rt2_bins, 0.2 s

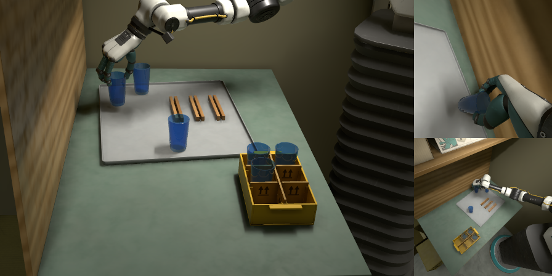R 463 -707 108, -9 -24 -97, 94 -35 0, 46, tips 15 15 124, 24 75 125, 6 76 125, -9 41 57, -21 41 52. Base. Camera 1608 221 756, -76 -42 -50, -50 86 4

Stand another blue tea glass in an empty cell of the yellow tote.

0 132 143 157 128 129 146 173 128 128 128 128 128 128 128 128 128 127 129 127 128 129 127 128 128 128
